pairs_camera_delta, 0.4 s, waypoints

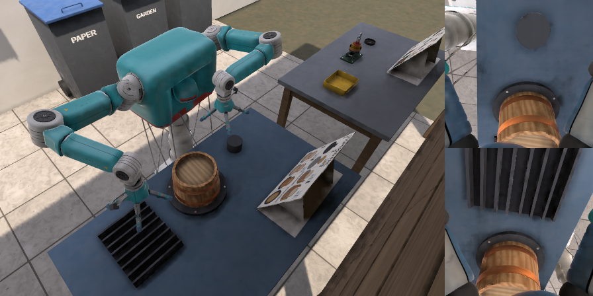R -285 201 958, -5 68 73, -18 -72 66, 126, tips 0 -105 99, 104 0 100, 0 104 100, -104 0 100. L 10 -129 1233, 2 62 78, 98 -16 10, 126, tips 0 105 99, 104 0 100, 0 -104 100, -104 0 100. Base. Camera 1067, 1 -65 -76

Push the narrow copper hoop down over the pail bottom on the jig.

done
